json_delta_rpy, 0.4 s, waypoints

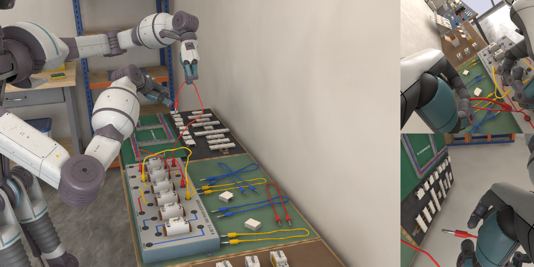R 489 357 319, 70 39 -59, -44 89 7, 12, tips 24 36 133, 26 81 135, 8 55 94. L 553 403 377, 2 -3 -100, -47 88 -4, 0, tips 24 -49 132, 29 -62 134, 9 -56 78. Base. Camera 1005 -1167 843, -24 89 -38, 97 24 -4

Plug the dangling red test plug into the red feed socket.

{"right": {"position": {"x": 9.1, "y": 7.4, "z": 10.0}, "rotation": {"roll": 0.1, "pitch": 0.0, "yaw": 0.1}, "thumb": {"thumb_x": 0.4, "thumb_y": -0.7, "thumb_z": -0.3}, "index": {"index_x": -0.2, "index_y": -0.2, "index_z": -0.1}, "middle": {"middle_x": 0.1, "middle_y": 0.0, "middle_z": 0.4}}, "left": {"position": {"x": 0.0, "y": 0.0, "z": 0.1}, "thumb": {"thumb_x": 3.4, "thumb_y": -20.3, "thumb_z": -12.0}, "index": {"index_x": 4.3, "index_y": 19.0, "index_z": -14.0}, "middle": {"middle_x": 0.0, "middle_y": 0.8, "middle_z": 0.7}}, "base": {"forward": -0.1, "left": 0.0, "turn_left": 0.0}}
